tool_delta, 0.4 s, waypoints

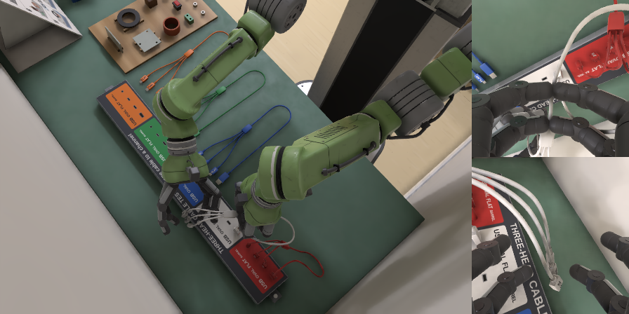R -41 897 200, 12 59 -80, -94 -21 -29, 88, tips 18 -46 147, 18 58 146, -18 28 147, -18 -28 147. L 78 840 200, -13 99 -2, 16 0 -99, 0, tips 18 8 131, 18 -5 132, -18 -7 132, -18 6 132. Base. Camera 980, 6 93 36, 100 -6 0

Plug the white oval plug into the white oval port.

R500498507493499493501t500500501i500500500m500501500r500500500 L500500500t500493495i500511493m500512493r500489493 B500500500
